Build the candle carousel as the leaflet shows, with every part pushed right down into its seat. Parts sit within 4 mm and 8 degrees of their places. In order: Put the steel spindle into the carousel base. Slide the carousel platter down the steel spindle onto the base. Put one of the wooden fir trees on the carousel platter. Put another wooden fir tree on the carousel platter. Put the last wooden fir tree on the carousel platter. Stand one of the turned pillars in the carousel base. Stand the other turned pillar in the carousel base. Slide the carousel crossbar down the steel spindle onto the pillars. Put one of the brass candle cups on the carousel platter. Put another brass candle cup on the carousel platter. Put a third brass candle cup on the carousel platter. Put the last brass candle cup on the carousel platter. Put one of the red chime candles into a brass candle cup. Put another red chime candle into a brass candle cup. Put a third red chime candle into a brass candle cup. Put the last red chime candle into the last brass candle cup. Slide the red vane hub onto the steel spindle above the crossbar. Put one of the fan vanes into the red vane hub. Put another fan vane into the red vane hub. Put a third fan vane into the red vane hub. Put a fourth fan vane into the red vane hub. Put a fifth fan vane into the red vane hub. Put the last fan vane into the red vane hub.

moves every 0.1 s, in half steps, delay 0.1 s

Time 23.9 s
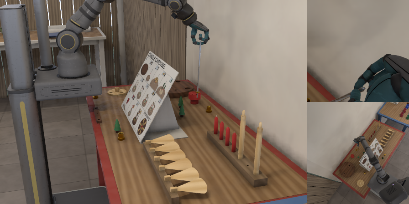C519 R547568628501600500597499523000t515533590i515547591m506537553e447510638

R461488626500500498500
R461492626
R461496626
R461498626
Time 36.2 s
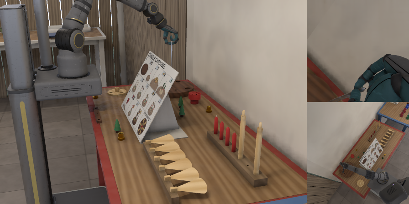C519 R522584707504600499597497524000t515533590i516547591m506537553e430509668

R502510498
R502508498
hold
hold
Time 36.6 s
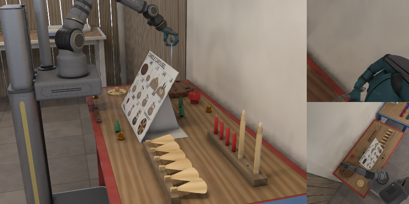C519 R523586707504600499597497524000t515533590i516547591m506537553e431509668

hold
Rt501507496i501493496
Rt500500499i500499500
Rt500499500i500501500
Rt500498500i500502500
Rt500497500i500503500
Rt500497500i500503500
Rt500496500i499504500m500499503
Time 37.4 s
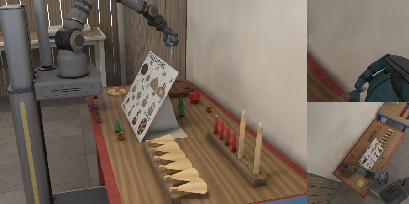C519 R522586707504600499597497524001t515530590i515550591m506537553e431509668

Rm500499506
Rt500497501m500499507
hold
Rm500500504
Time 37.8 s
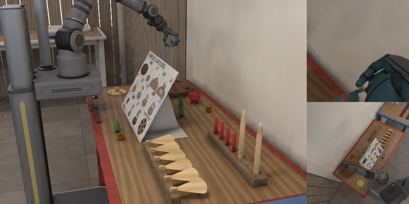C519 R522586707504600499597497524005t515526590i515553591m506536560e431509668

hold
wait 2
R500488498
R500476498
R500458498
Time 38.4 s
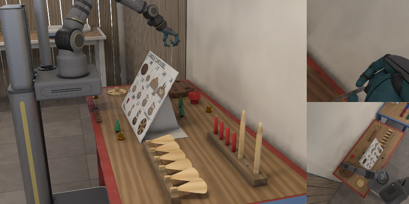C519 R522585707504600499597497524006t515526591i515553591m506536562e430509668

R502448498
R502450498
R502462500
R500478500
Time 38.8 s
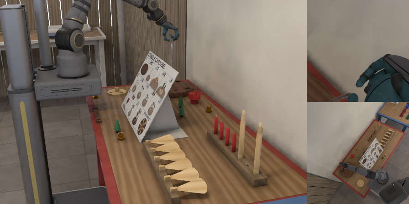C519 R522576707504600499597497524006t515526591i515553591m506536562e429507666

hold
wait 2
Ri500500501
Rt500498503i500504505m499500504
Rt500488511i500515512m499504518
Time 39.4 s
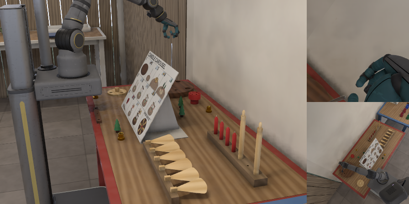C519 R522575707504600499597497524006t515526591i515553592m506536562e429507665

Rt499475514i502527513m499523537
Rt500471510i503528508m500544538
Rt499474503i505521501m500546525
Rt499485499i504510498m502535508
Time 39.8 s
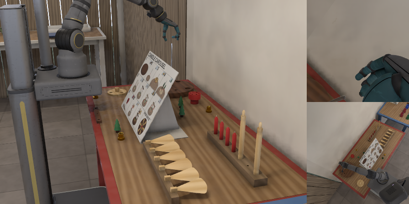C519 R522575707504600499597497524060t514500605i516583606m504564603e429507665

Rm501518500
hold
R500498498t499503501i501498500m500497500
R494492497t500509501i501493500m500489500
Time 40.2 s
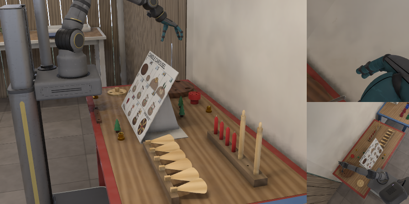C519 R522575707504600499597497524080t513490603i519586605m505589605e429507665

R481486494t500511501i500491500m500488500
R455482492496502501500t500512500i500493499m500488500
R428484490492504499500t500510500i500492499m500488500
R402492489488506498500t499511500i500490500m500488500
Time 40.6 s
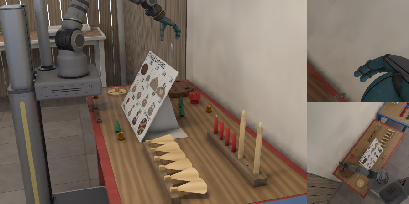C519 R519573707504600498597497524063t513501605i520576606m505577605e426505664

R389508487486508498500t500512500i500489500m500490500
R385530487482510498500t500504500i500496500m500495500
R390550491478510499500t500503500i500496500m500497500
R398566494475512497500t500499500i500499500m500499500
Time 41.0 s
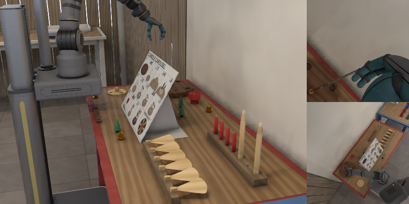C519 R497575704505599488598497519040t513512605i520566606m505565605e413499655

R404576495475512497500t500506499i500495499m500496499
R411582496476512499500t500501500i500498500m500499500
R415588497476512499500t500506499i500496499m500497499
R417590499476512501500t500501500i500501500m500501500
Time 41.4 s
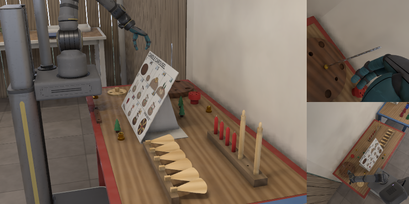C519 R480589703505596473599498512035t513515604i520562605m505562605e408501662

R419594499476512501500e458542580
R421592501476512501500t500499500
R421594501478512501500
R423594500480510501500
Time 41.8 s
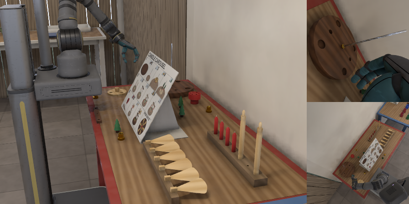C519 R464606703503591458600499504034t513516604i520563605m505563605e400510676

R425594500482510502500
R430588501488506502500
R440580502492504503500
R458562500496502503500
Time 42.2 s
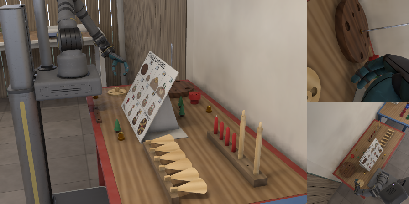C519 R450623703500586449600499499034t513516604i520563605m505563605e395521687

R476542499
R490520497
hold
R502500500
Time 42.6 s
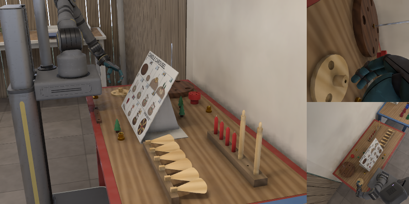C519 R446630703499585447600500498034t513516604i520563605m505563605e393524689

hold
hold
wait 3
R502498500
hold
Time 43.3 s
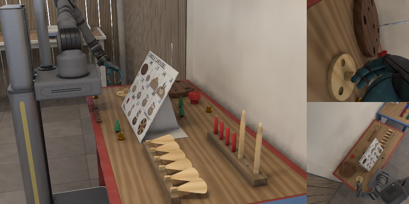C519 R446630703499585448600500498034t513516604i520563605m505563605e394524689

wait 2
R502488498
R505476495500498500500
R514458486500490500500
R523450479500480500500
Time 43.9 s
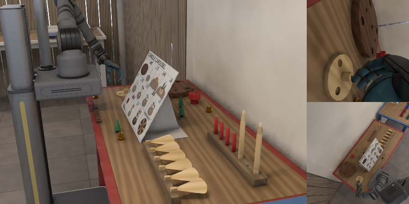C519 R447626702500585448600500501034t513516604i520563605m505563605e394521687

R535462473500476500500
R541486472500474500500
R547520473500476500500
R545542476500476500500
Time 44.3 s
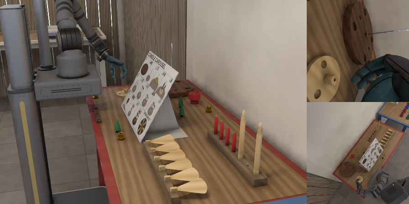C519 R453622698507585448599500514034t513516604i520563605m505563605e394516682

R534548481500482500500
R519538489
R507520495
R504508497
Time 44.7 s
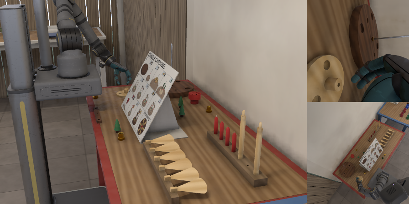C519 R458630696512585449597500524034t513516604i520563605m505563605e393522688

hold
hold
hold
R506506501
R512516502t500502500i500498500m500498500
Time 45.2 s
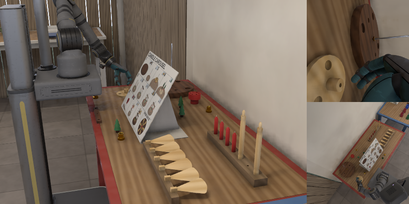C519 R458631696512585449597500524034t513516604i520563605m505563605e393523688

R518530502i500499500m500499500
R518540502t500508499i500496500m500497500
R512538500t500503500m500497500
R506530499t500505500
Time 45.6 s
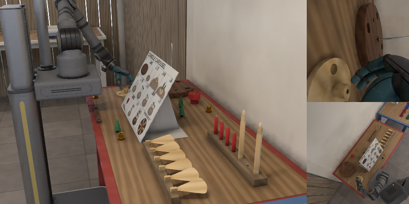C519 R461637696512585449597500524027t513521604i520560605m505560605e394529692

R502518500t500499500
Rt500504500i500498500m500498500
Rt500498500i500499500m500500501
Rt500500501i500498500m500498500
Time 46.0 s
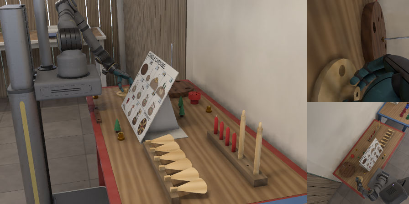C519 R461640696512585449597500524024t513522604i520558605m505558605e394531694

R502498498t500503500i500496500m500496500
Rm500495500
Rt500505500i500496500m500495500
Ri500496500m500495500
Rt499500500i501500500m500499500
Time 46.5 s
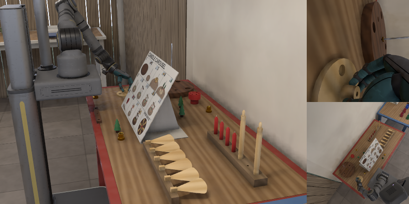C519 R461639696512585449597500524017t513524605i520554605m505553606e394531694

Rt500507498i500497499m500497498
Rt501516495i499494498m500494497
Rt502520493i498491497m500491496
hold
Rt502518493i498490497m499489496
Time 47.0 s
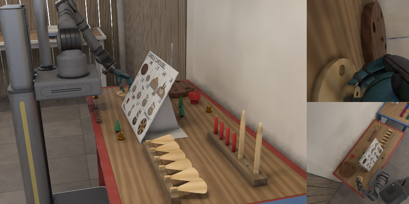C519 R461639696512585449597500524014t513526604i520553605m506553605e394531694

hold
hold
R502488500i499491497
R506472499
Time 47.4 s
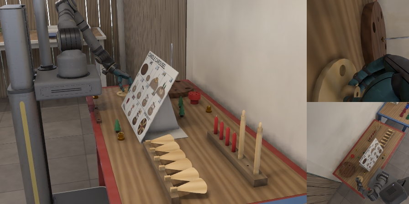C519 R461639696512585449597500524014t514526604i520553605m505552605e394531693

R518446500
R531424502
R545404504
R553394503
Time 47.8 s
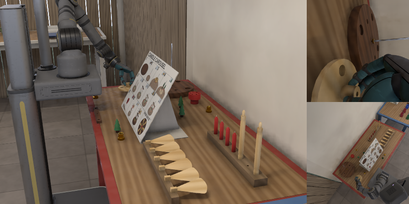C519 R466627697512585449597500524014t514526604i520553605m505552605e397521688

R557390502500502498500
R559390502
R561390504500502500500
R563390504500502500500
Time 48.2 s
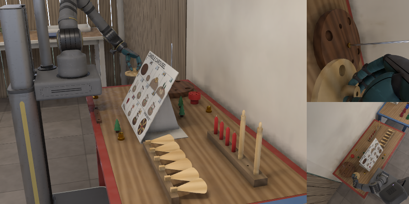C519 R476606698512585449597500523014t514526604i520553605m505552605e404510676

R565392503t500518493
R567394503498502500500
R569398505498502500500
R573400506500504500500
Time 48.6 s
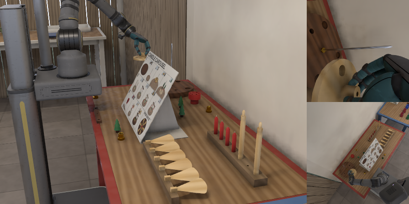C519 R488587699511585449598500522014t513526604i520552605m505552605e410504668

R582406507
R588412510
R599430515
R604450522
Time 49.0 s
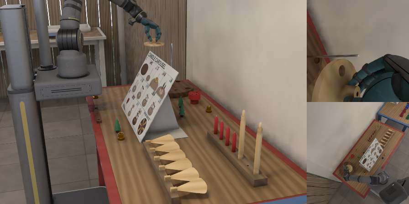C519 R504570701510585449598500520013t513526604i520552605m505553605e416506670

R603480531500502498500
R591506534
R566522527500500500500
R540526515
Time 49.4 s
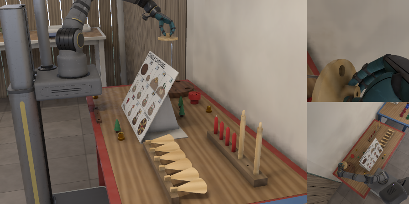C519 R520569707510585448598501519013t513526604i520552605m505553605e427515679

R517518506
hold
hold
hold
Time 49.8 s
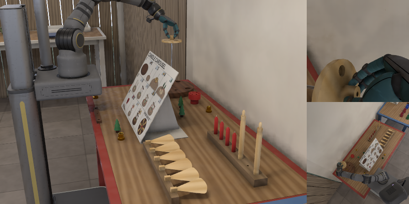C519 R522572708510585448598501520013t513526604i520552605m505553605e429517680

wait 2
R500498498502500500500
R500502498504498497500
R499504496506496497500
R499506496506496497500
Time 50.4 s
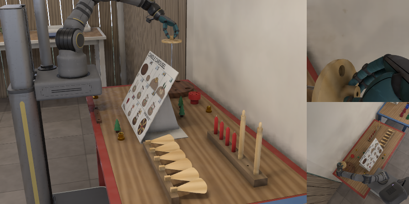C519 R522572708512586450598499521013t513526604i520552605m505553605e428516680

R501506496
R501508496
R502508498502500500500
R502508498
